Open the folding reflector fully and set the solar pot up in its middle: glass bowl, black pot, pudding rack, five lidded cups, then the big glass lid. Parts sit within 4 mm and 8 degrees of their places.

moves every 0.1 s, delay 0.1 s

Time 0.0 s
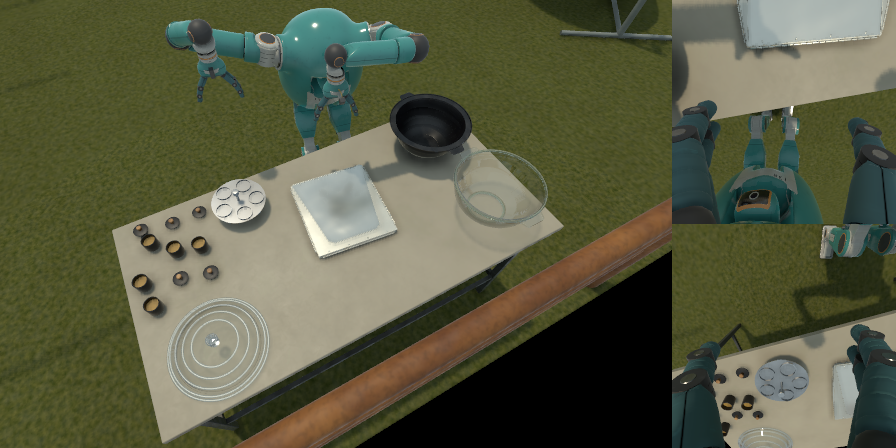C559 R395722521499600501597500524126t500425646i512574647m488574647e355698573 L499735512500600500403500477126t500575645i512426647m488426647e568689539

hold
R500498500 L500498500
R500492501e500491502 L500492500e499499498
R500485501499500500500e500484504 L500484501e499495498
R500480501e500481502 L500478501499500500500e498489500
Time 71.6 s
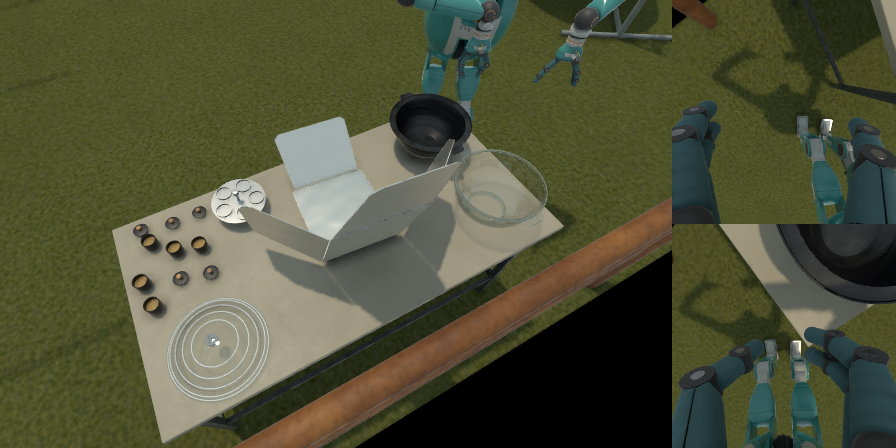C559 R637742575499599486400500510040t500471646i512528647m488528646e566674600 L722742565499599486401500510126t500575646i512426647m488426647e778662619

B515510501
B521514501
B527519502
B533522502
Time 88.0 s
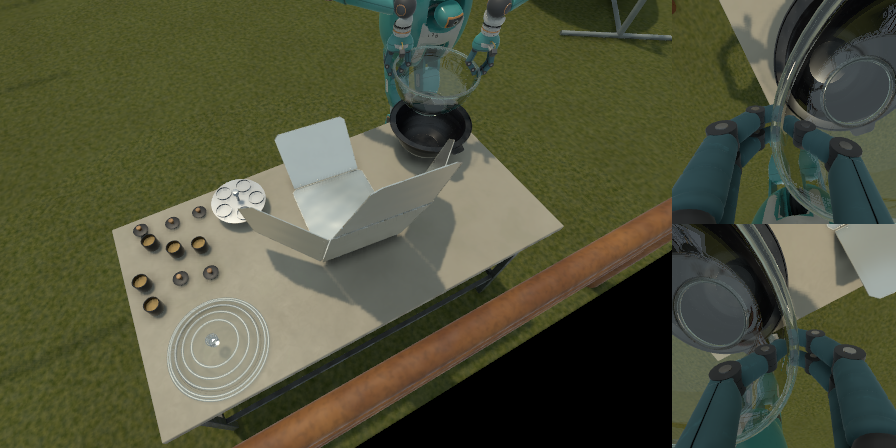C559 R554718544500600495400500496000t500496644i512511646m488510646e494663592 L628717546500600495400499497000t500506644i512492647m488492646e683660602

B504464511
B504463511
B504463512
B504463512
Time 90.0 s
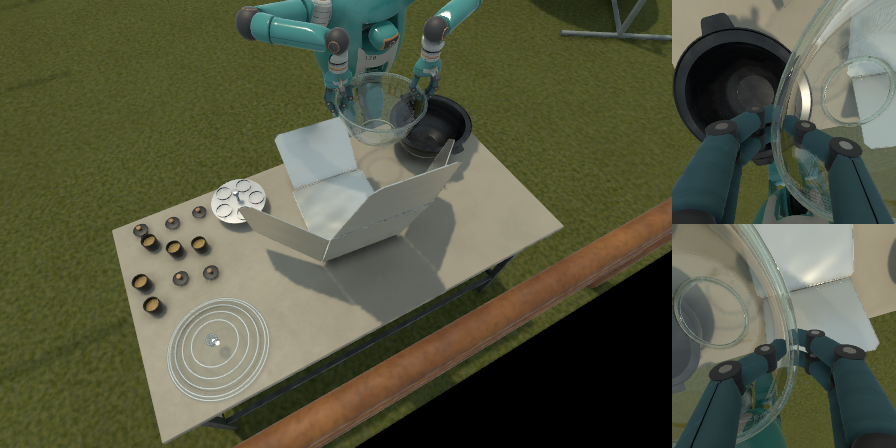C559 R501718497501600495402500478000t500496644i512511646m488510646e433664533 L573717512500600495402499479000t500506644i512492646m488492646e617660578

B504462511
B504462511
L500497501500500498500 B504463511
B504463511
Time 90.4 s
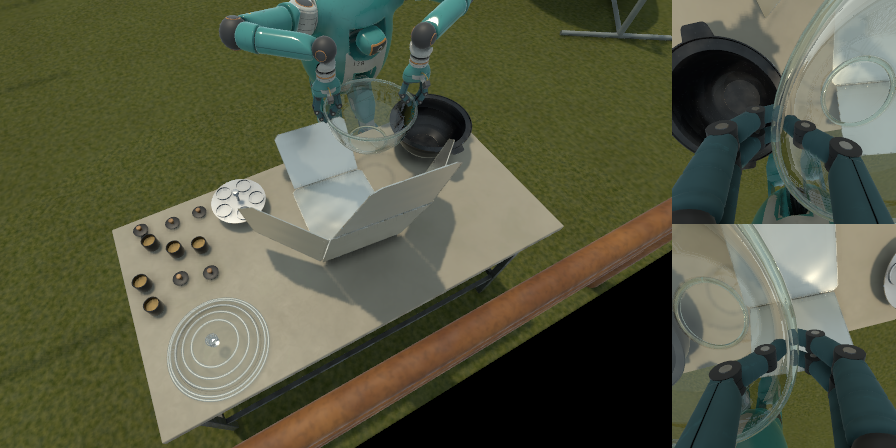C559 R491718487502600495403500475000t500496644i512511646m488510646e422663521 L563717505501600495403500475000t500506644i512492646m488492646e605660571

B504464511
B503465511
B503466511
B503467510
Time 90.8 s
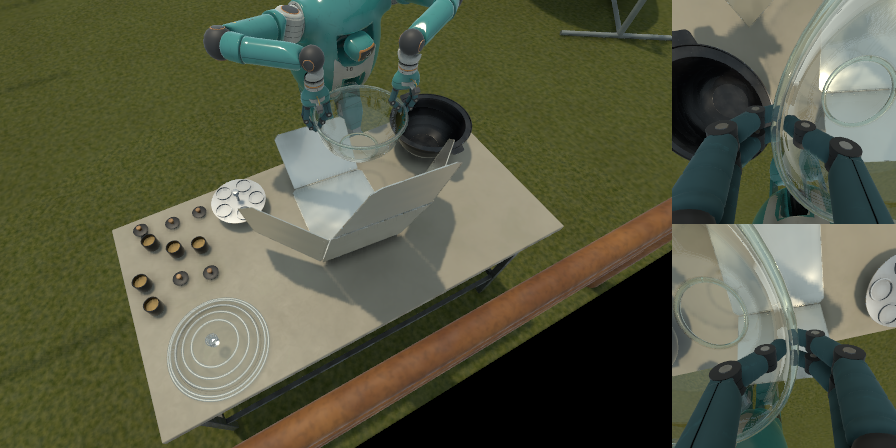C559 R482718476502600495404500471000t500496644i512511646m488510646e411664505 L553717496502600495404500472000t500506644i512492646m488492646e591660564

B503468510
B503469509
B503470509
B503472509
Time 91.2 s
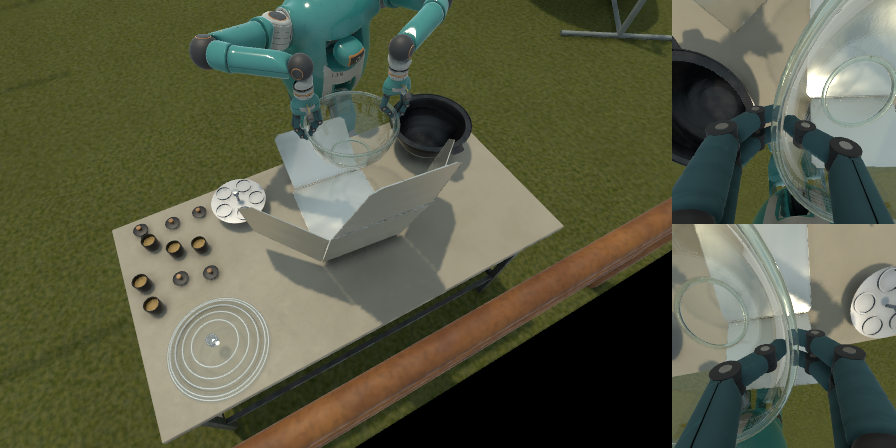C559 R476718468502600495405500468000t500496644i512511646m488510646e405664497 L546717490502600495405500469000t500506644i512492646m488492646e583660559

B503473508
B503474508
B502474508
B502476507
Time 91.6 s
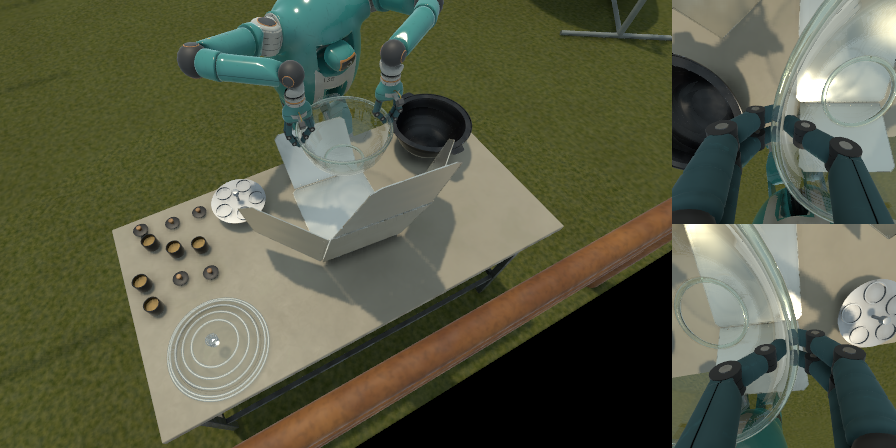C559 R469718459502600495406500466000t500496644i512511646m488510646e397663485 L540717483502600496406500466000t500506644i512492646m488492646e573660553

Rm500477486 B502478506
B502479506
B502481506
B502482506
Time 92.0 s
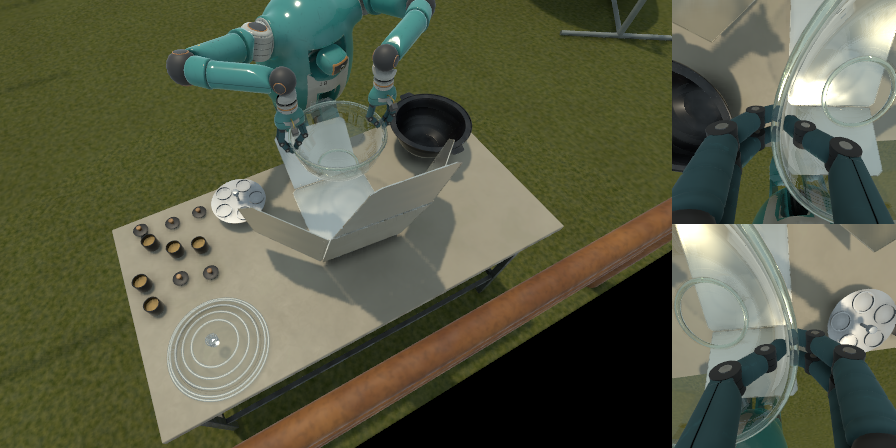C559 R465718453502600495407500464000t500496644i512511646m488510646e392663479 L535717479502600496406500465000t500506644i512492646m488492646e568660549

B502484505
B501485505
B501487504
B501488503
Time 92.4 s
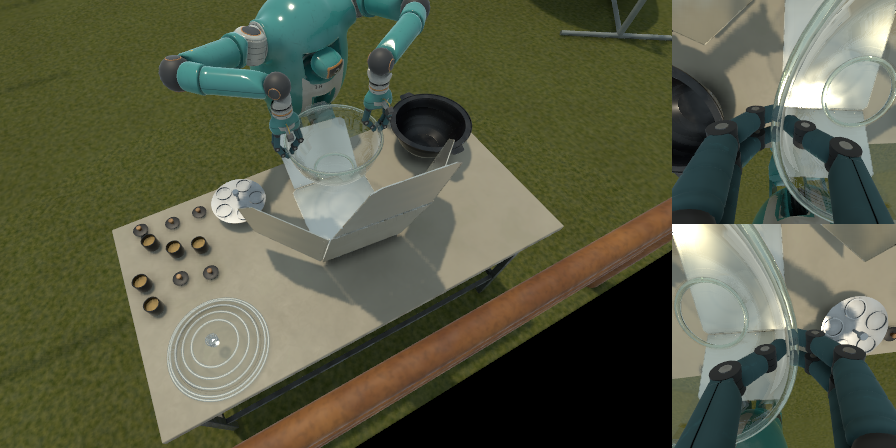C559 R462718448502600495407500463000t500496644i512511646m488510646e389663472 L531717475502600496407500463000t500506644i512492646m488492646e563660546

B501490503
B501491503
B501493502
B500495502
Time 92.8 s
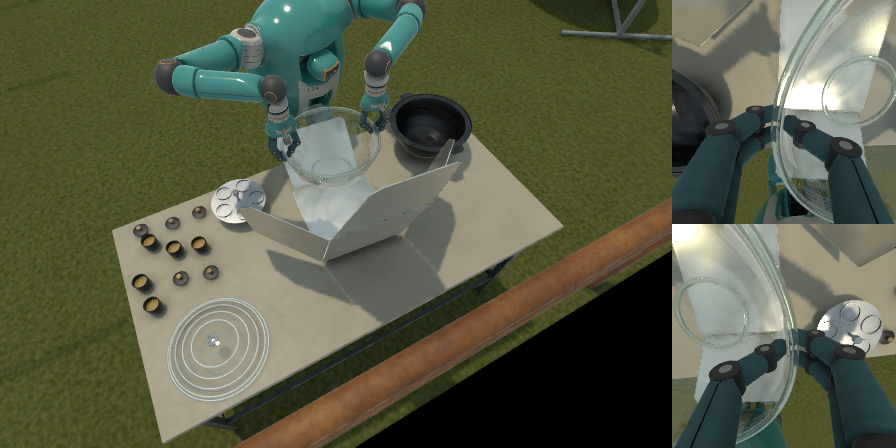C559 R460718446502600495408500462000t500496644i512511646m488510646e386664468 L529717473502600496407500463000t500506644i512492646m488492646e560660544

B500496501
hold
hold
hold
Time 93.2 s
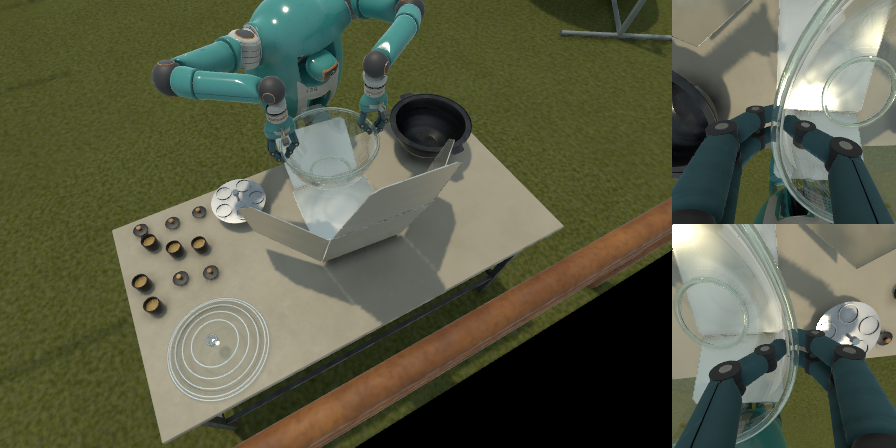C559 R459718445502600495408500462000t500496644i512511646m488510646e385663467 L528717472502600496407500462000t500506644i512492646m488492646e559660543

hold
hold
hold
R499503497 L499502497
R500510494500501500500 L501510493
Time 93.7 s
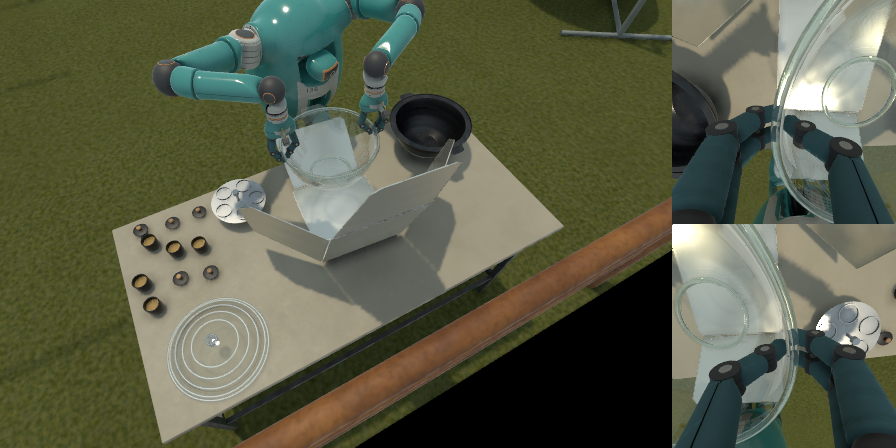C559 R459718445502600495408500462000t500496644i512511646m488510646e386663467 L528717472502600496407500462000t500506644i512492646m488492646e559660543

R506521489 L507522488
R514530485 L514531485
R519538482499500501500 L519539484
R520541482 L520541483
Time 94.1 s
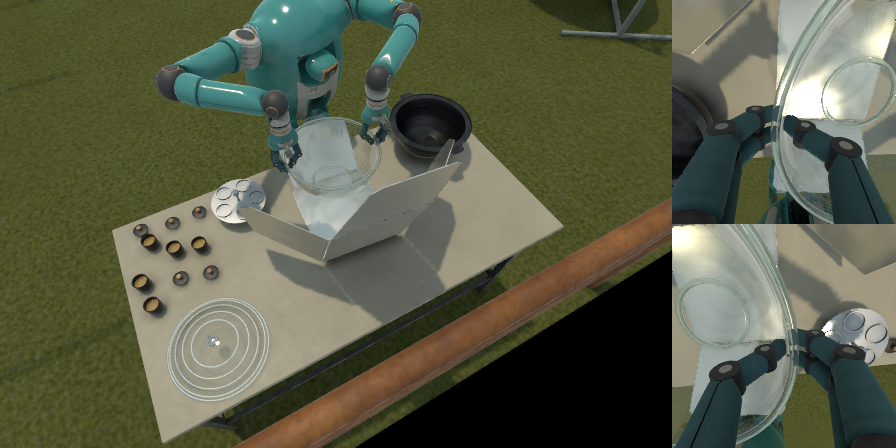C559 R462728440503600496407501462000t500496644i512510646m488510646e389667464 L531727467502600496407500462000t500506644i512492646m488492646e557667539

R517540484 L516539486
R512536488 L512536490
R506525494e511509495 L506525494
R502514499e506504498 L502515499499499499500t500485492i500521488m500521488
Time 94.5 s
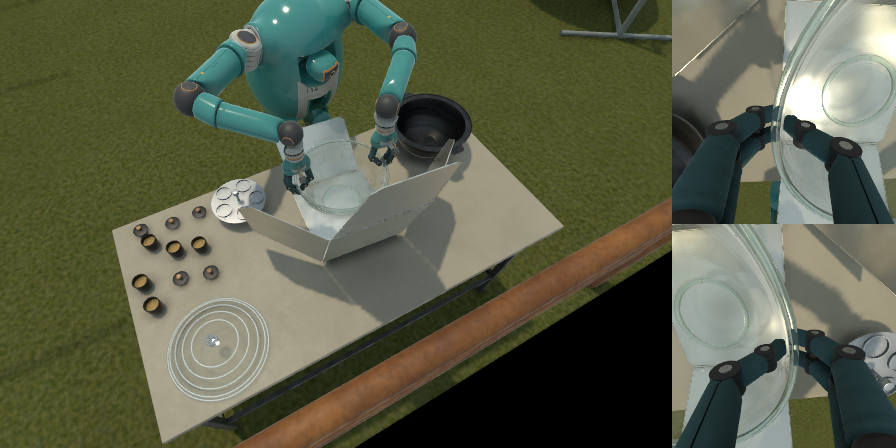C559 R469747432502600495407500462000t500496645i512510646m488510646e398676459 L539746460502600496407500462000t500506644i512492646m488492646e554679535

R500504501e503502499 L500505501
Re501500500
hold
hold
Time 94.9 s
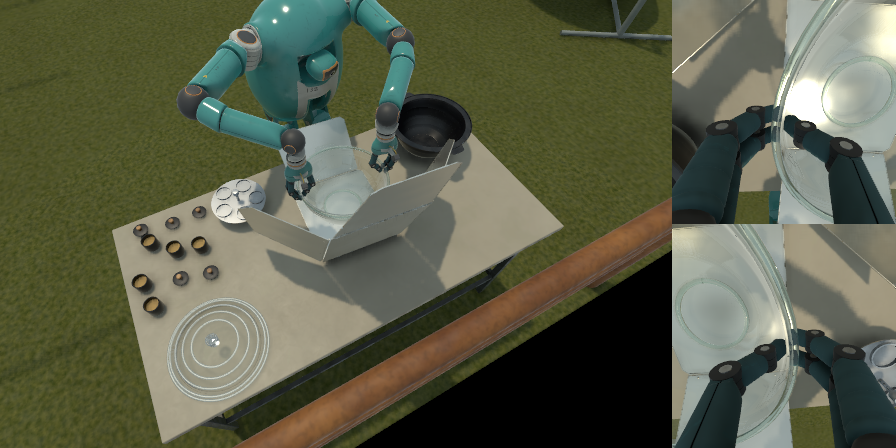C559 R470752432502600495407500462000t500496645i512510646m488510646e399677458 L539751460502600495408500462000t500506644i512492646m488492646e553682535

hold
R500497501
L499496502
R500496502
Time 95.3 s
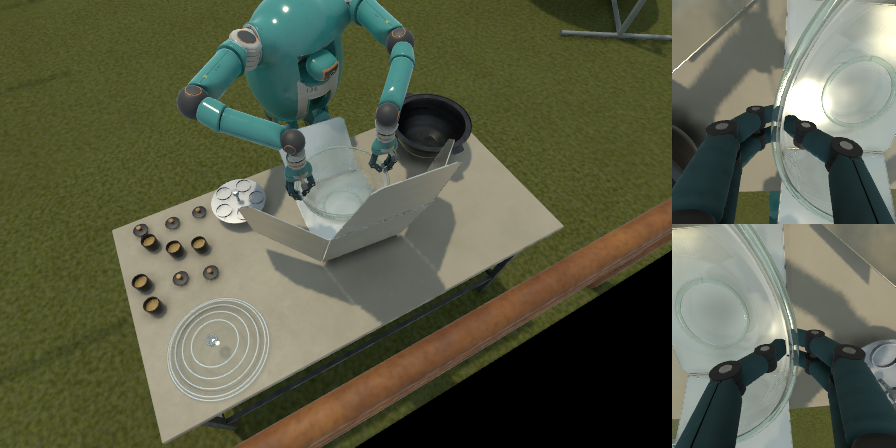C559 R470752432502600495407500462000t500496645i512510646m488510646e399677458 L539751459502600495408500462000t500506644i512492646m488492646e553682535

hold
hold
hold
R501500499502500502500 L500501499503500500500
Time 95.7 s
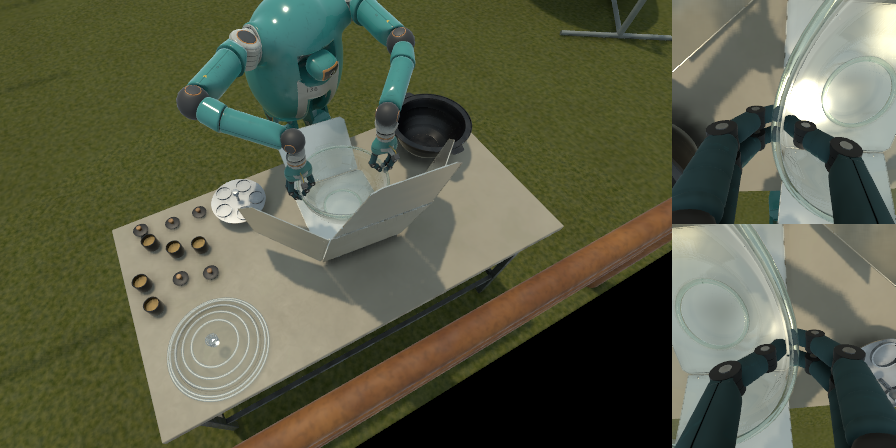C559 R470752432502600495407500462000t500496645i512510646m488510646e399677458 L539751460502600495408500462000t500506644i512492646m488492646e554682535

R501505498504500503500 L500506498505500501500
R500513499 L499513499
R500516500501500501500 L499516500501500500500
R500513501 L499513501
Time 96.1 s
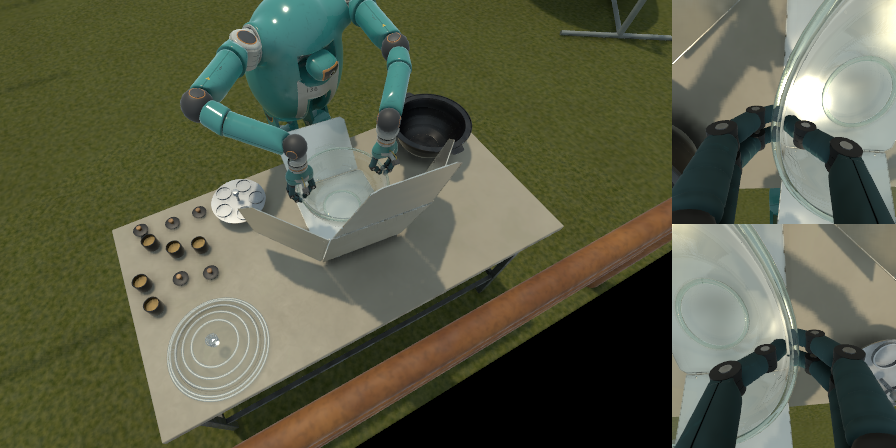C559 R470756432500600499407500462000t500496644i512510646m488510646e401679457 L539755459500600500408500462000t500506644i512492646m488492646e549686533

R500508501 L500508501
L500502501
R500500501
hold
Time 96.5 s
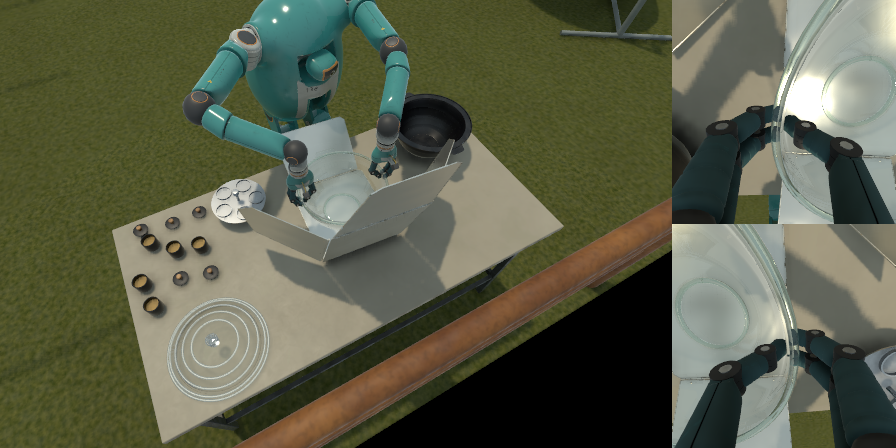C559 R470760432501600499408500462000t500496644i512510646m488510646e402681457 L539759459500600499408500462000t500506644i512492646m488492646e548688533

Rt500514493i500481490m500476485
R500497500 L500497500
hold
hold
hold
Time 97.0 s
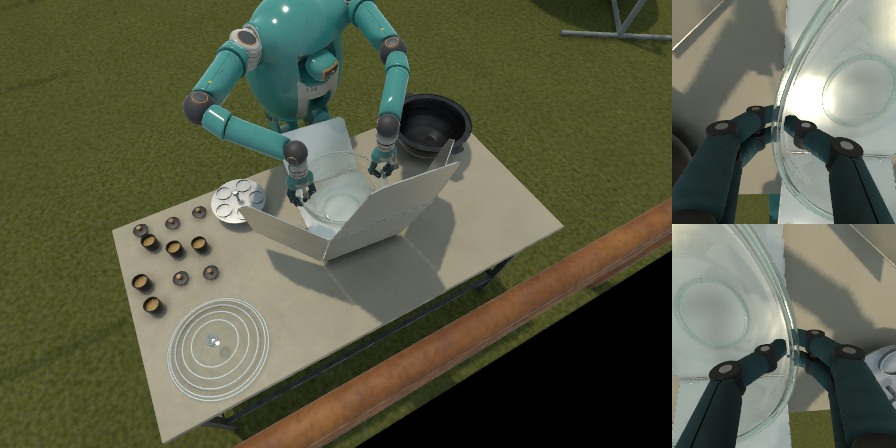C559 R470760431500600500408500462000t500496644i512510646m488510646e402681457 L539759459500600500408500462000t500507644i512493646m488492646e548688533

L500497500
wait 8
R500500501500500500500t500508497i500489495m500486493 L500500501500500500500t500491496i500512494m500512494
Rt500501500i500499500m500499500 Lt500499500i500501500m500501500
Rt500499500i500501500m500501500 Lt500501500i500499500m500499500
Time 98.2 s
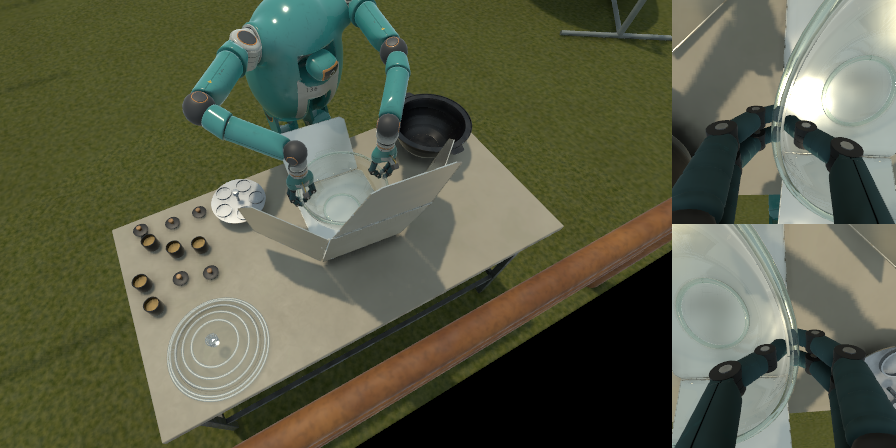C559 R470760431501600500408501462000t500496645i512511647m488510646e402681457 L539759459500600499408499462000t500507644i512492646m488492646e549688533

Rt500497500i500502500m500502500 Lt500503500i500498500m500498500
R499500500t500496500i500503499m500503499 Lt500504500i500497499m500497499
Rt500489500i500506499m500507499 Lt500508500i500493499m500493499
Rt500480501i500515500m500516500 L500499500t500517501i500484500m500485500
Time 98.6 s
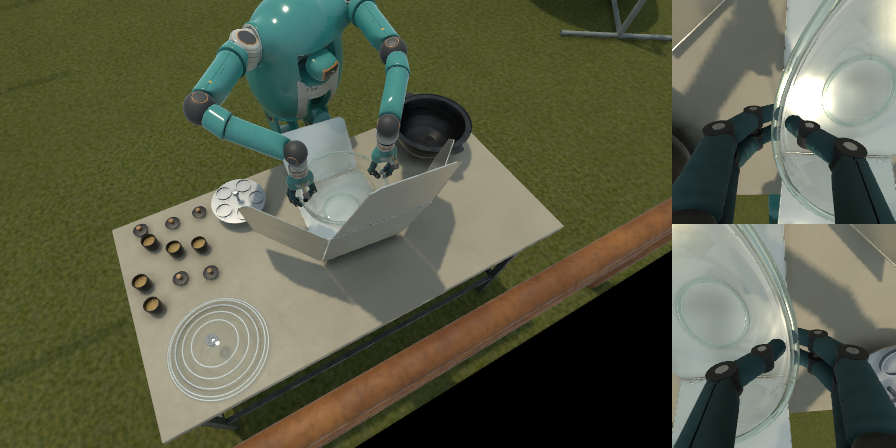C559 R470760432501600500408500462004t500492645i512514647m488514646e402681457 L539759459500600500408500462004t500510644i512489646m488489646e548689533

Rt500476500i500521500m500522500 Lt500523501i500478501m500478501
Rt500480500i500516500m500516500
Rm500508500
Rt500495500
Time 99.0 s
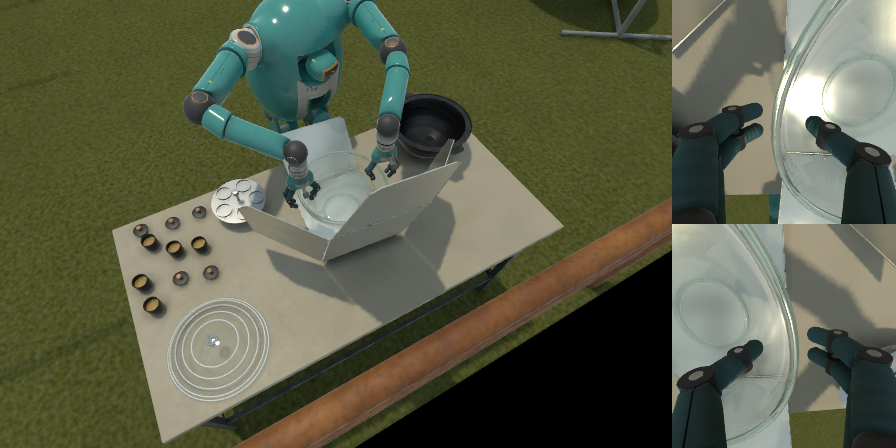C559 R470760432500600500408500462048t500468645i512532647m488533646e402681457 L539759459500600500408500462046t500532645i512469647m488469647e548689533

Lt500502500
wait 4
R500496500 L500496500
R500490501 L500489500
R504479504 L503478504
